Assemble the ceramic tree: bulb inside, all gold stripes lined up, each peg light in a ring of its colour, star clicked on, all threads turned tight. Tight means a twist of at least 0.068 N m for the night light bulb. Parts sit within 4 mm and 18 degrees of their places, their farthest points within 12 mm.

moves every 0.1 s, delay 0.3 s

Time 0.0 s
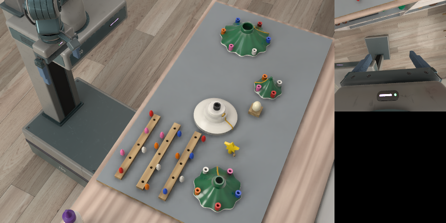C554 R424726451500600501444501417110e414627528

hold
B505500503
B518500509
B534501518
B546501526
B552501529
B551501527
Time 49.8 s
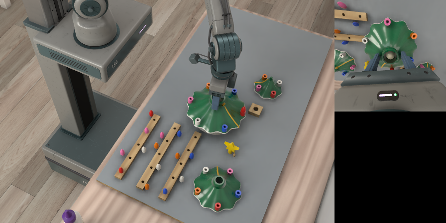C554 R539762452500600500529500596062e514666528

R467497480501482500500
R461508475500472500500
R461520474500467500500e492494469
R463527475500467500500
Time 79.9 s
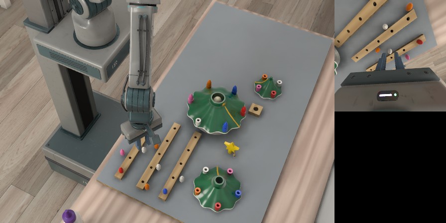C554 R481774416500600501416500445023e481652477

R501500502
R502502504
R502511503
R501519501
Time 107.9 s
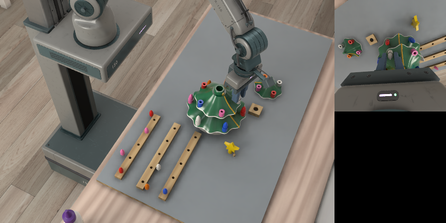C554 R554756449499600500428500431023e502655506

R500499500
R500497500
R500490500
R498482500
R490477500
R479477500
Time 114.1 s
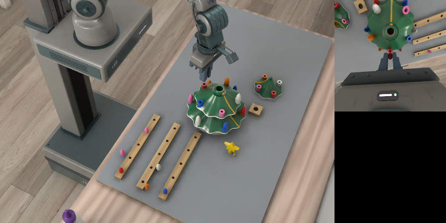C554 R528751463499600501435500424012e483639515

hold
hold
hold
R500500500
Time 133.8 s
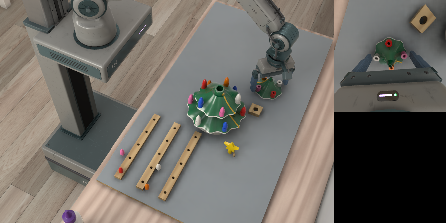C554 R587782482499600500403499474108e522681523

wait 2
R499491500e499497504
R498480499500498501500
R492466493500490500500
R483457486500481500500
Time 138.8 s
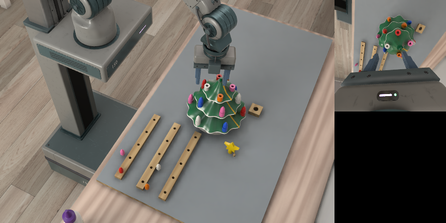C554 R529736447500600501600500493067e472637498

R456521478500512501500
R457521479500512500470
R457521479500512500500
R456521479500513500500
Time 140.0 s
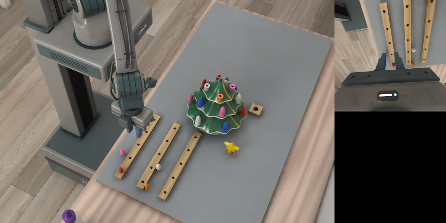C554 R473763419500600502585501447023e462641480

R497513499
R500505501
R500501500
hold
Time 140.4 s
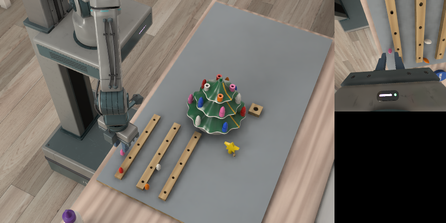C554 R465774415500600502583501444023e459647470

hold
R500509501
R500518500
R500519500
R500514500
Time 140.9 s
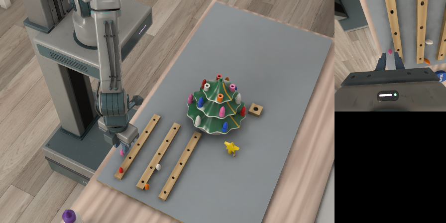C554 R465775415500600501583501444023e460648470

R500508500
R500503500
hold
R500499500500500500486
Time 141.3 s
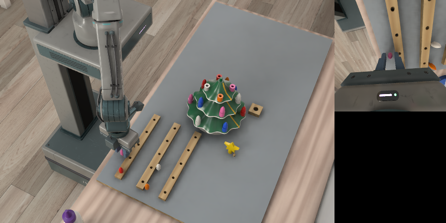C554 R465782415500600501583501444023e460652465

hold
R500500500
hold
hold
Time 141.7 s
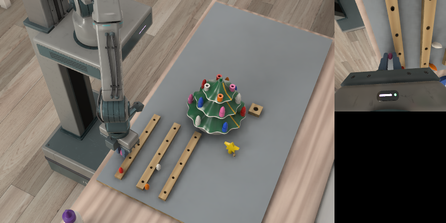C554 R465782415500600501583501444013e460652465

hold
R500493500
R502485501
R511477504499501500500
R523471507500502500500
R535469511500504500500e516486527
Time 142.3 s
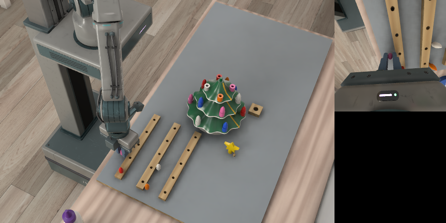C554 R465780415500600501583501444013e460650467

R541469512500505500500
R545470514500507500500
R545471514500508500500
R545472514500509500500
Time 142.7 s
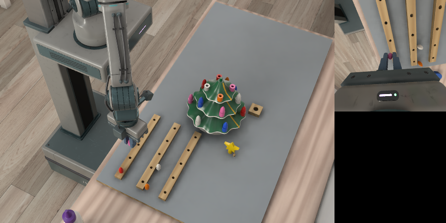C554 R476768418500600501580500440013e465644478

R545472514501510500500
R545472514501511500500
R545472514500511500500
R545472514500512500500
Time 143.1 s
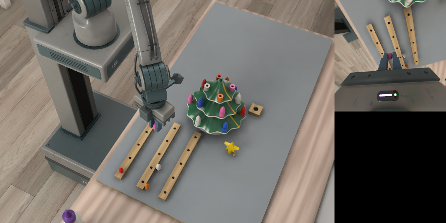C554 R493757424500600500573500432013e469641486

R545473515500512500500
R545474517500512500500
R545476519500512500500
R545480522500512500500
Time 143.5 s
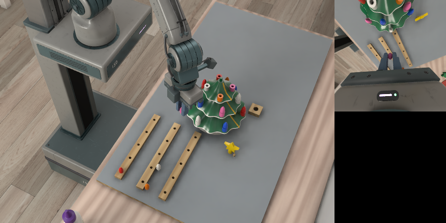C554 R513745430499600501561501421013e474640494

R545486526500511500500e518505514
R542493530500510499500e518506515
R536500531500508499500
R524505523500505500500
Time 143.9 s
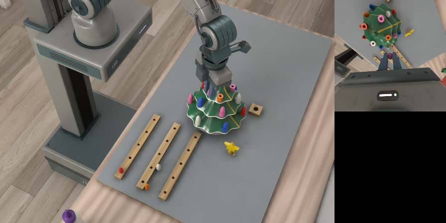C554 R532734438499600500545501411013e480641499

R513507514
R506505506
hold
hold
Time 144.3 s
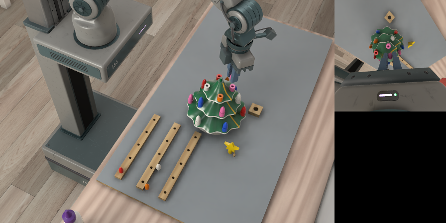C554 R548734451499600500534500406013e487643505

hold
hold
R499508500
R499516500
R500518499
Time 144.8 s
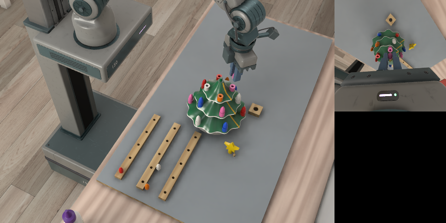C554 R549735452499600500534500406013e487643505

R500516500
R500513500500501499500
R500509500
R500505500
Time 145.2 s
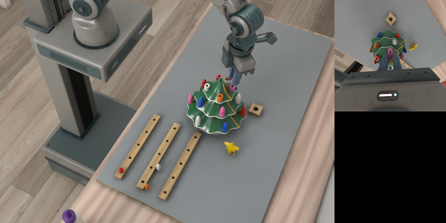C554 R548741451499600500534500406013e489645504

hold
hold
hold
R500499500500500500510
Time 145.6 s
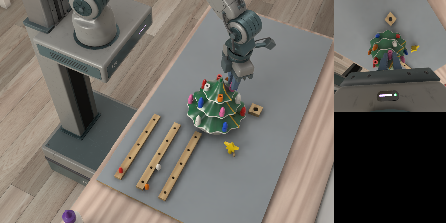C554 R549744452500600500534500406013e490646504

hold
hold
hold
hold
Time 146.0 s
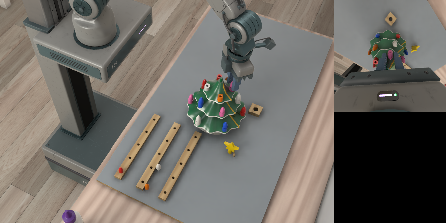C554 R548744452500600500534500406023e490646504

R500499499
R500494499
R499487500
R495480498
R488475493500501500500
R477475486500504500500
R465480479500508500500
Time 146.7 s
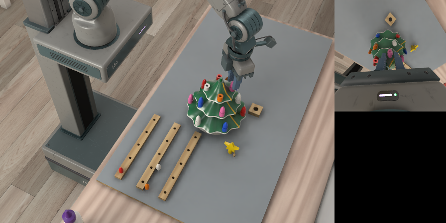C554 R548740451500600500534500406023e488644504

R458490474501510500500
R455501472501512501500
R456511473500513501500
R458516473499514500500e495499492
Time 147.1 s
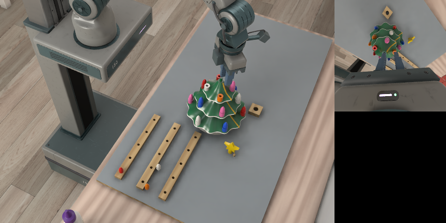C554 R539732446500600500528500404023e482640504

R459520474500514500500
R460524475500514500500
R460525475500514500500
R460526475500514500500
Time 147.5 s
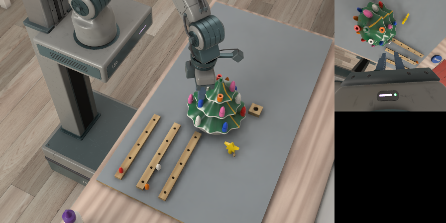C554 R520735434500600500509500400023e477639500

R461526475500514500500
R461526475500514501500
R461527476500513501500
R461528476499511500500
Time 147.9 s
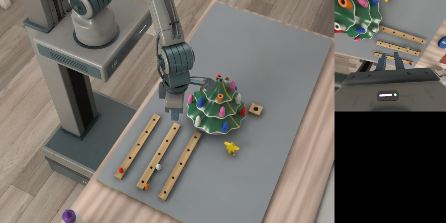C554 R503745423500600501488501401023e476641493

R461527475499510500500
R461527475500510500500
R463527476500508500500e496519471
R465527478500506500500
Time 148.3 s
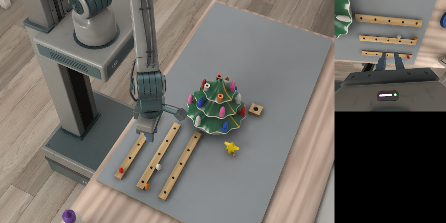C554 R486757412500600501469501405023e476646482

R472523483499505500500
R482517489
R491510494500501500500
hold
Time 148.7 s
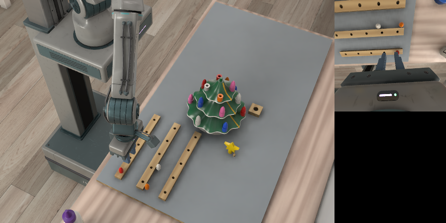C554 R470769402500600501458501409023e474654469

hold
hold
hold
R500510500
